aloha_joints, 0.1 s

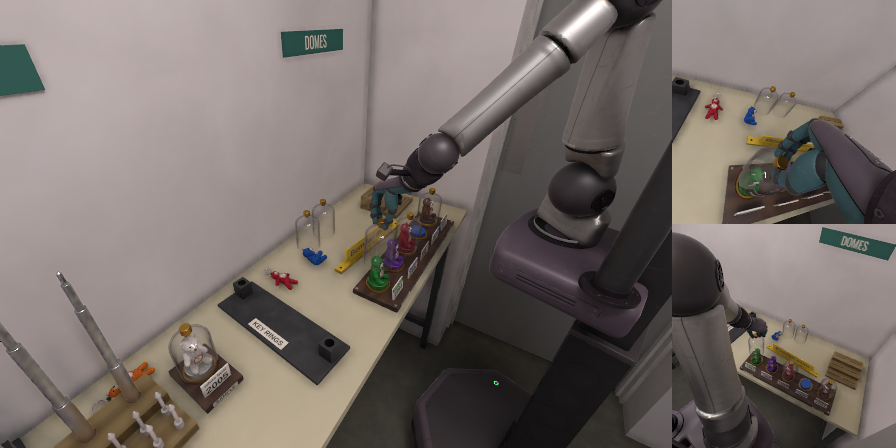R joints -59 13 -10 124 -56 35 113, 382 252 1074, 2 11 -99, 96 -27 -1, 16, tips 16 30 125, 24 60 126, 7 61 126, -10 41 61, -22 40 55. Torso joints 778. Base. Camera -43 797 1499, 62 -57 -54, -68 -73 0
[-1.034, 0.232, -0.170, 2.160, -0.980, 0.611, 1.976, 0.16, 0.016, 0.030, 0.125, 0.024, 0.060, 0.126, 0.007, 0.061, 0.126, -0.010, 0.041, 0.061, -0.022, 0.040, 0.055, 0.778, 0.000, 0.000, 0.000]

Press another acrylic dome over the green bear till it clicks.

[-1.077, 0.362, -0.214, 2.201, -1.152, 0.511, 2.213, 0.01, 0.016, 0.035, 0.124, 0.023, 0.056, 0.125, 0.007, 0.059, 0.125, -0.010, 0.041, 0.061, -0.022, 0.040, 0.055, 0.778, 0.000, 0.000, 0.000]
